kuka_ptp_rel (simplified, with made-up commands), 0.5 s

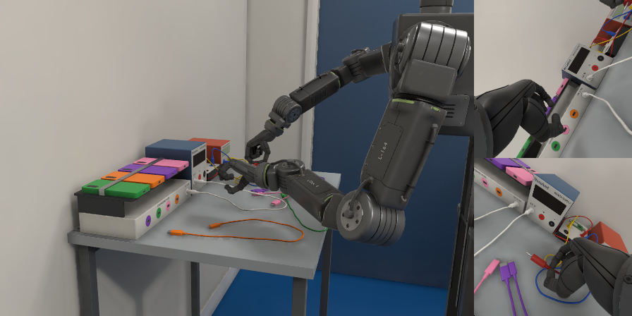R joints 75 68 -105 107 48 -37 66, 497 -284 887, -8 19 -98, 100 -2 -8, 0, tips 15 31 91, 17 43 92, 5 38 54, -9 35 48, -18 34 44. L joints 13 13 -53 98 -59 -44 59, 527 -14 901, 77 4 -64, -61 36 -71, 6, tips 15 -26 90, 15 -53 92, 6 -36 62, -8 -34 55, -18 -32 50. Torso joints 783. Base. Camera 176 1079 1255, 26 -93 -24, -96 -27 1

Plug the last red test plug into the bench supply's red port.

R: PTP_REL {A1 1.97, A2 -11.55, A3 3.68, A4 -4.99, A5 6.19, A6 -19.48, A7 27.58}
L: PTP_REL {A1 0.01, A2 0.01, A3 -0.01, A4 0.19, A5 0.15, A6 -0.10, A7 -0.22}
L: GRIP(6.4)
SET_torso({t1 -0.8})
